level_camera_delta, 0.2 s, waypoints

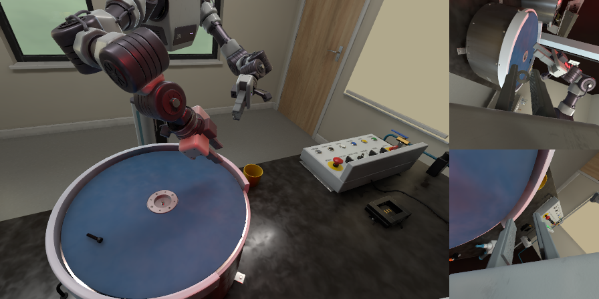R 16 343 445, 53 77 35, -4 -38 92, 32. L 63 312 609, -27 39 -88, -17 -92 -35, 23. Camera 610, 5 59 81, 100 -9 0

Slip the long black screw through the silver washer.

R478501470497504512500 L505500503499503494490
